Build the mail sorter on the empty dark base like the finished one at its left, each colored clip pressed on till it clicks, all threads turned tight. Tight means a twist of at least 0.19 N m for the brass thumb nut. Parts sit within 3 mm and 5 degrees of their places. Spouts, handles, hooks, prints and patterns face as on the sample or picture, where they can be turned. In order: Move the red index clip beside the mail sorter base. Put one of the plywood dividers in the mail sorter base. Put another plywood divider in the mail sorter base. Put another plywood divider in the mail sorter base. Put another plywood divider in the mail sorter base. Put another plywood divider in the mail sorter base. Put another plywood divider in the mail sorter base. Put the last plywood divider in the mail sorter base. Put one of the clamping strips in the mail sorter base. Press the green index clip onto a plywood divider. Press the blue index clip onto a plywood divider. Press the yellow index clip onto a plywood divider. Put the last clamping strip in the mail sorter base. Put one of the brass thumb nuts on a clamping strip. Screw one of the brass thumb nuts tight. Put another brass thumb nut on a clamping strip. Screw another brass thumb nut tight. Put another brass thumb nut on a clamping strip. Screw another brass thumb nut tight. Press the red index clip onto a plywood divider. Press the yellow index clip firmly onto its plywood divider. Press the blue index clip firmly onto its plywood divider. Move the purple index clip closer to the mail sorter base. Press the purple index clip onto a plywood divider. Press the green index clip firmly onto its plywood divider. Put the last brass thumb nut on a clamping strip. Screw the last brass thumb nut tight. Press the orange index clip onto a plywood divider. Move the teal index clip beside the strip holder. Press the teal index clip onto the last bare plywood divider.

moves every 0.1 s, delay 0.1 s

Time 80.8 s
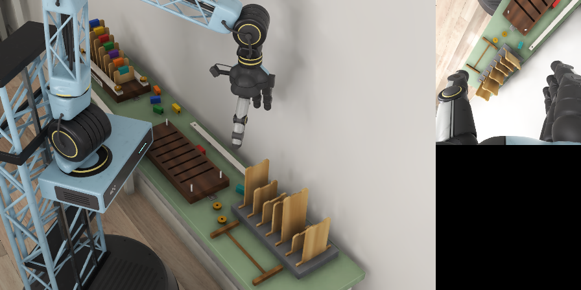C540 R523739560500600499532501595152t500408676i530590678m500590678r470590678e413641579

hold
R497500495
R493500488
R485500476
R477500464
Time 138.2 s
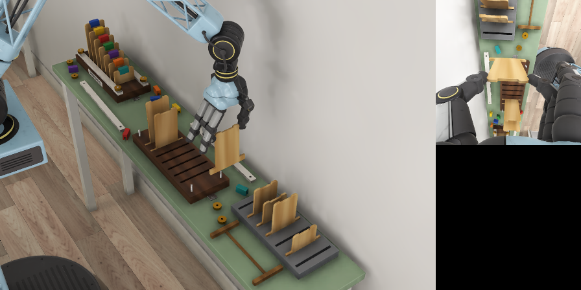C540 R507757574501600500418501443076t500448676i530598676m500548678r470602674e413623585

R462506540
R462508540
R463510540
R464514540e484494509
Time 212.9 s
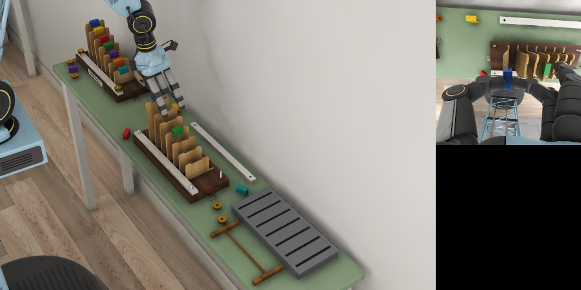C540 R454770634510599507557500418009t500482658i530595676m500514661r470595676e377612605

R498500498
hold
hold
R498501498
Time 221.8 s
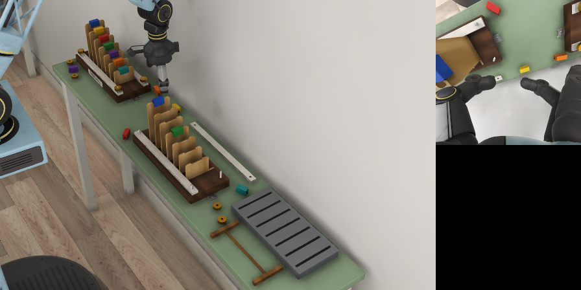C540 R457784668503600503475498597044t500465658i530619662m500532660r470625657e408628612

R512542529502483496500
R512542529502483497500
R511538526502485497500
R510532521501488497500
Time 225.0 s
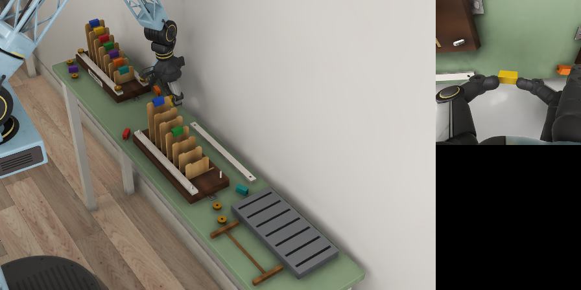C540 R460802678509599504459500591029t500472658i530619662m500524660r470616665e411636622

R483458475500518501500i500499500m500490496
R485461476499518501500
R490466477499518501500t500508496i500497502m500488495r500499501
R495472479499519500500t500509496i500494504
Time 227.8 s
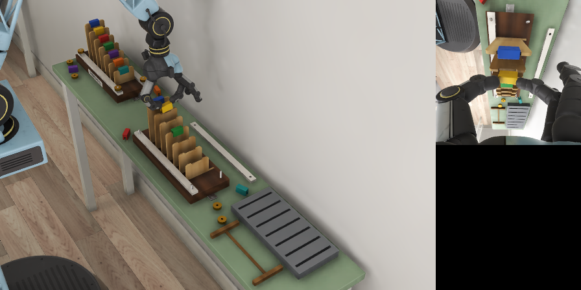C540 R463773626506600492582499557028t500472659i530599674m500524660r470599674e390616603

R497504501
R498505501499499501500t500521487i500497502m500470482r500497501
R499503501
R500504500
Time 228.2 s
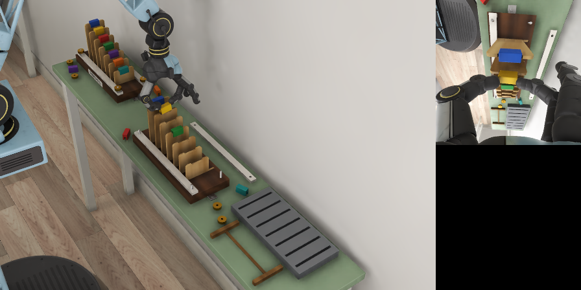C540 R462775626505599491581501558028t500472659i530597675m500524660r470596675e391617604

R500506500i500498501r500499501
R500508500
R500507500
hold
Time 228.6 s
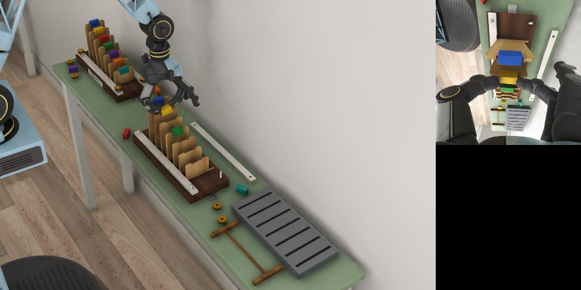C540 R462777626505599491581501558028t500472659i530595676m500524660r470596676e392618605

hold
hold
R498502502
R497504504
R497507504
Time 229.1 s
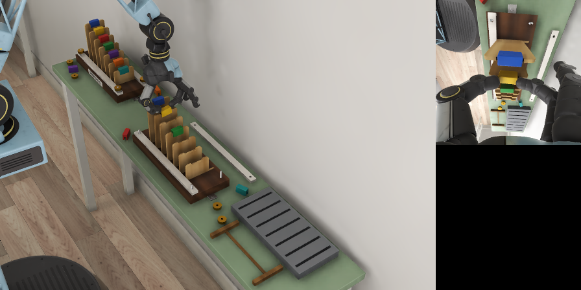C540 R461778627505599491581501558028t500472659i530595676m500524660r470595676e393618606

R498509503
R498512501
R499515500t500520489m500468481r500499500
R500515500
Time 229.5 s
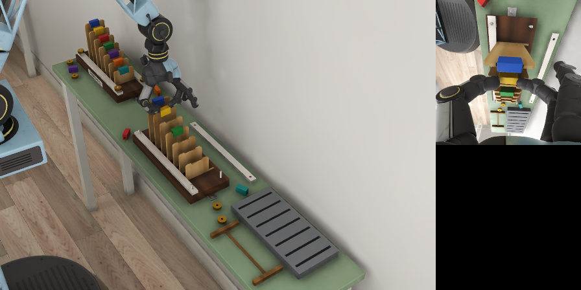C540 R461780628505599491581501558029t500473657i530595677m500526660r470595676e393619607

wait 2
R500512499
R500509499
R500505499
R500502499
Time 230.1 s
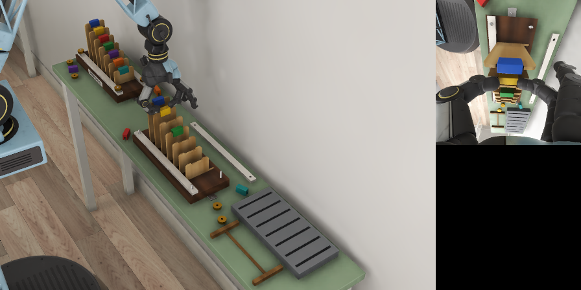C540 R461780628505600491581501559030t500472656i530595677m500525659r470594676e393619607

R500499499
R500499499
hold
R500500500
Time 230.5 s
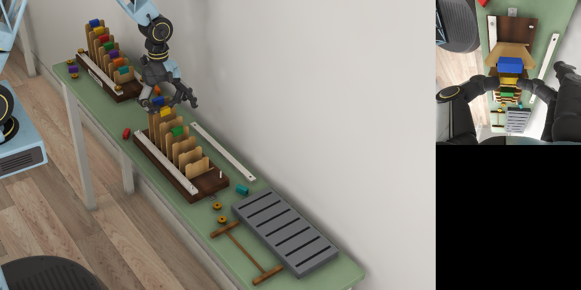C540 R461779628505599491581501558029t500473657i530595677m500525661r470594676e393619607

hold
Rt500515493m500474486
Rt500505498m500490496
Rt500499500m500500501
Rm500501500
Rt500499500
Rt500498500m500501500
Rt500496500i500502499m500504500r500502499
Rt500495500i500511494m500507500r500511495
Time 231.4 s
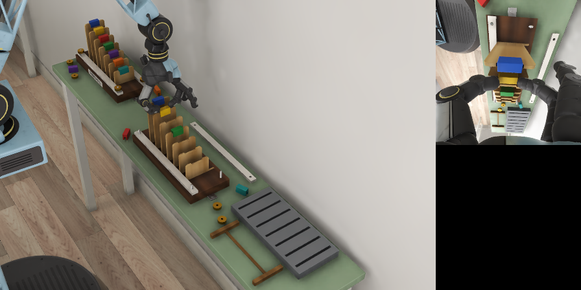C540 R461779628505599491581501558032t500471657i530595677m500526661r470594676e393619607

Ri500517491m500507499r500520489
Ri500517490
Ri500516489r500516490
Ri500511491m500499500r500512491
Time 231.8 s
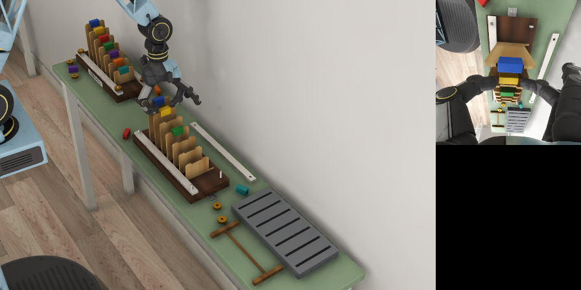C540 R461779628505599491581501558043t500467657i530612668m500533660r470612666e393619607

Ri500510491m500498500r500509493
Rt500500501i500507494r500505496
R500499500t500498500m500501500
R500493500t500494504m500505504r500504496
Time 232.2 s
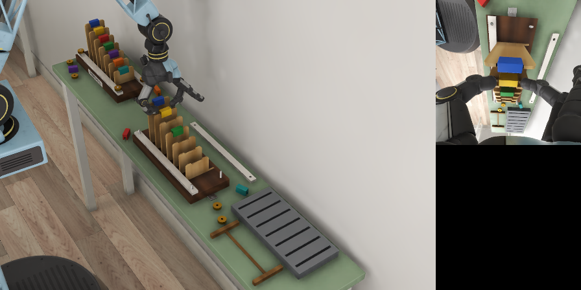C540 R461779628505599491581501558042t500466657i530622659m500532660r470620661e393619607

R501486499t500491509m500509509
R507484494501497499500t500489514m500511514
R514487488501494499500t500490515m500510514
R525493480502489498500t500493510m500507509
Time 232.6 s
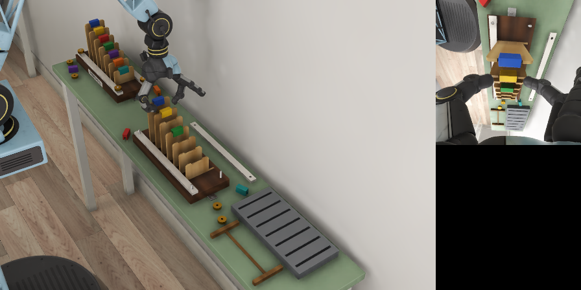C540 R462774626506600492580500561063t500457668i530625657m500543671r470624657e391616603

R531498475502485497500t500496505
R532504475503484497500
R530508480504483497500m500500501e521504484
R527511485505483498500e523506482
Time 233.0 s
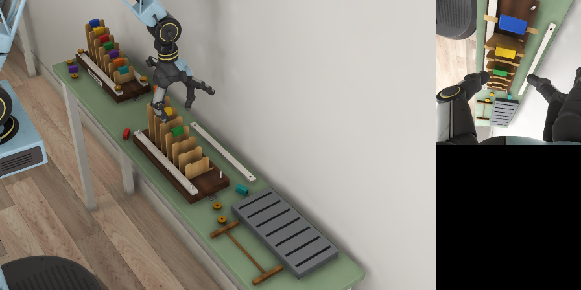C540 R473774618510599496568496573074t500450676i530625657m500548677r470624657e396616597

R524512487506483498500t500500499e524507481
R523513488506483498500e525508479
R524513489506482498500t500499500e526509478
R524513489506482498500e528512477
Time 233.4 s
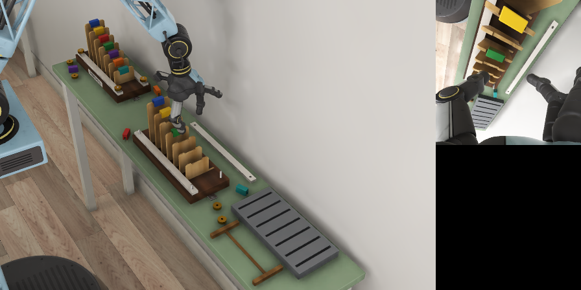C540 R485779612512599507545488589074t500450675i530625657m500548678r470624657e409621588

R523514489505482499500
R523514489505482499500
R523514489506482499500
R524514488506482498500
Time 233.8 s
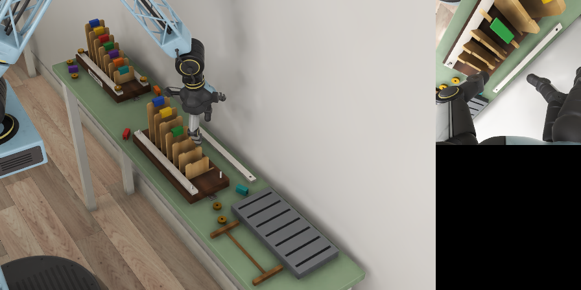C540 R493784609511598516523482596075t500450676i530625657m500548678r470624657e417625580

R524514488506482498500
R524514489506482499500
R525513489507482499500
R525513488507482498500
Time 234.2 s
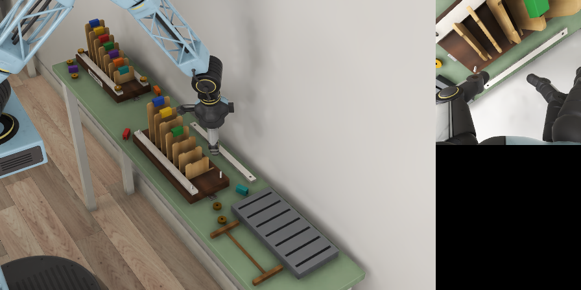C540 R503790604507596526498474597075t500450676i530625657m500548678r470624657e429633564

R524514488506482498500
R524514490506482499500
R525514491506482499500e523532474
R525514489506482498500
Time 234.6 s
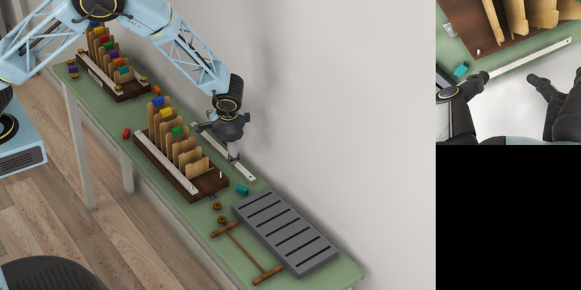C540 R514796599499593536470466589075t500450676i530625657m500548678r470624657e442648548

R525514489506482498500
R523514489505484499500
R522514490505485499500
R516513494504489499500
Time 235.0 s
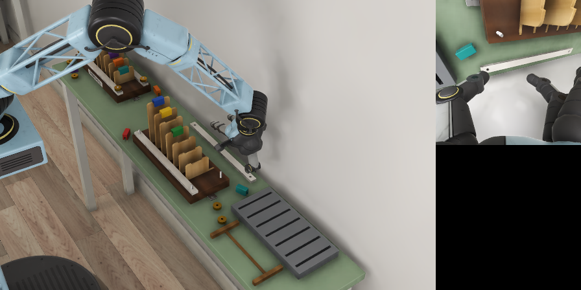C540 R524801594491591541449460576075t500450676i530625657m500548678r470624657e450662539

R508512497502494499500
R502509499
hold
R500501500500500500500
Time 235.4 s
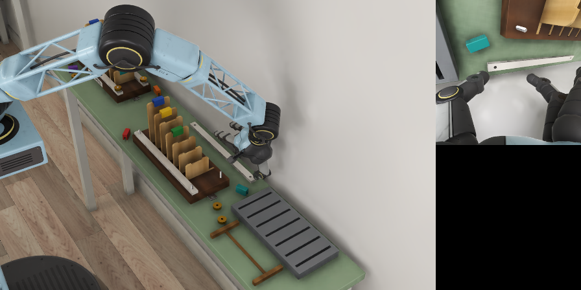C540 R527806593489590543442459570075t500450676i530625657m500548678r470624657e453667537

hold
hold
R499501500500498500500
R498502498500493500500
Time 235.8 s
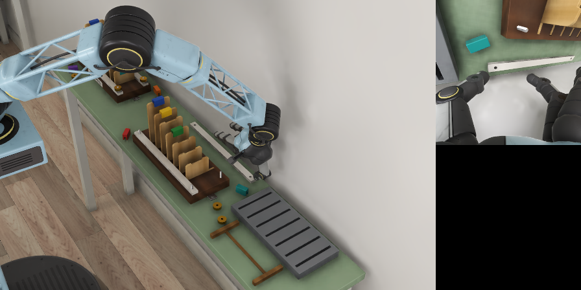C540 R527806593488590543442459570075t500450676i530625657m500548678r470624657e453668537

R498506498500489499500
R498509497500488499500
R498512498500490499500
R499514499
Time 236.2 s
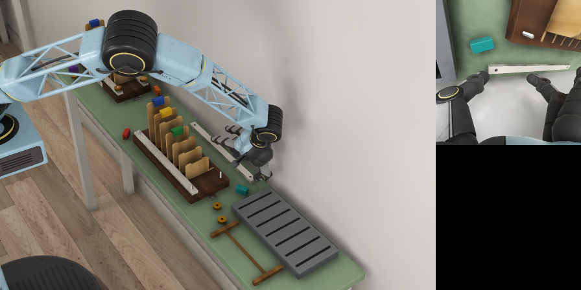C540 R526808592484590541433459562075t500450676i530625657m500548678r470624657e455670537

R500512500
hold
hold
hold
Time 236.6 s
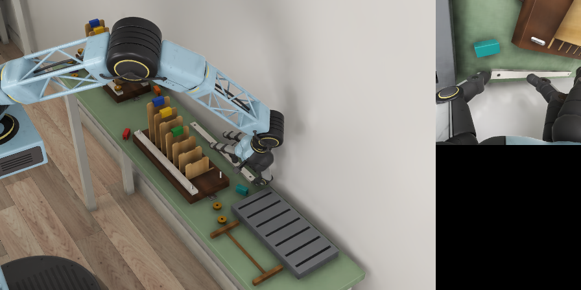C540 R526812592482590540430460559074t500450676i530625657m500548678r470624657e456674537

hold
R495501506
R491501512
R486501520
R484500524t500499501
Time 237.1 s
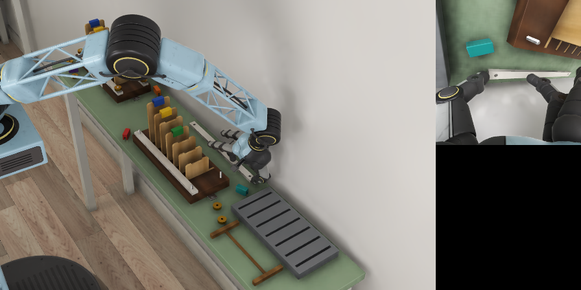C540 R524812595483590540430460559074t500450676i530625657m500548678r470624657e456673538

R482500526501499501500
R482501526e499493512
R482501525
R483501525
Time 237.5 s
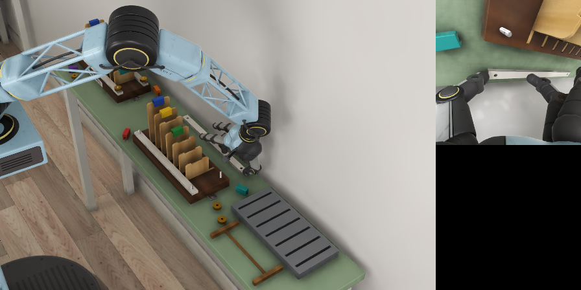C540 R516812606482590540430460559075t500449676i530625657m500548678r470624657e455668543

R482501525
R483502525t500501500
R482502526
R482501526
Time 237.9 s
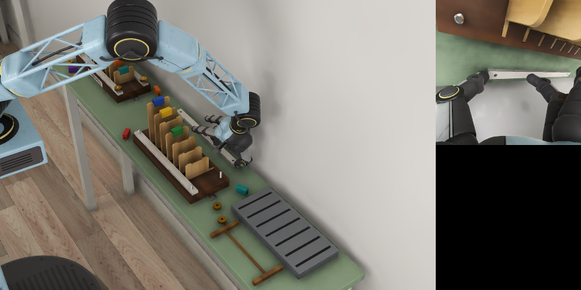C540 R510812616482590540430460559075t500449676i530625657m500548678r470624657e454666548

R482501526
R483501525
R485501523
R487501518
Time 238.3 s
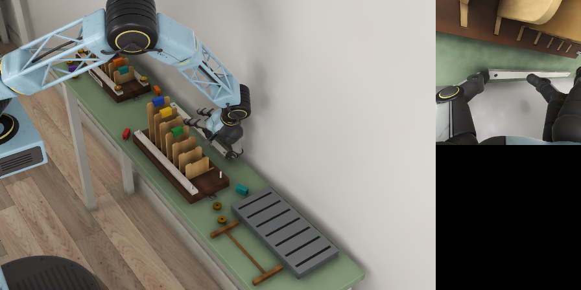C540 R503812626482590540430460559075t500450676i530625657m500548678r470624657e454664553

R492501510
hold
hold
hold
R499495501
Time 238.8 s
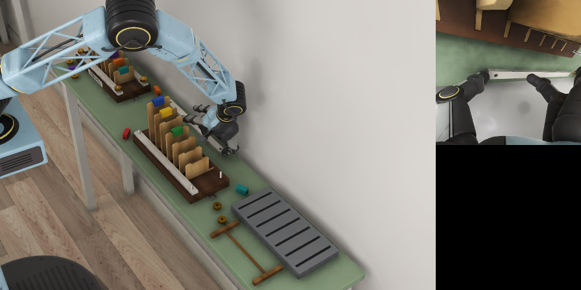C540 R501812628482590540430460559074t500450676i530625657m500548678r470624657e454663554

R498489503
R493484509500500499500
R487483517500499497500e489481510
R479480528501498495500e486476515
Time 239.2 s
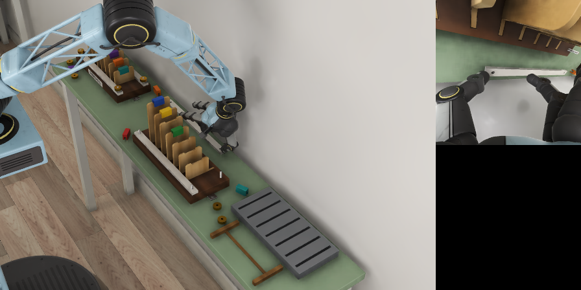C540 R500809629482590541430460559074t500450676i530625657m500548678r470624657e452661554

R472477535501497495500
R469474538501496494500
R469474539501496494500
R469475539501497494500
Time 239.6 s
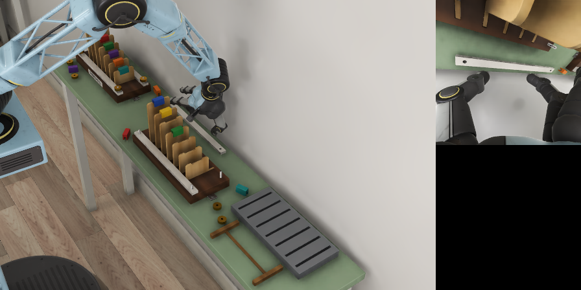C540 R488798645488590541424465555074t500450676i530625657m500548678r470624657e443647563

R469475539501497494500
R469476539501496494500
R469478541501496495500
R469487545501497495500e481485534
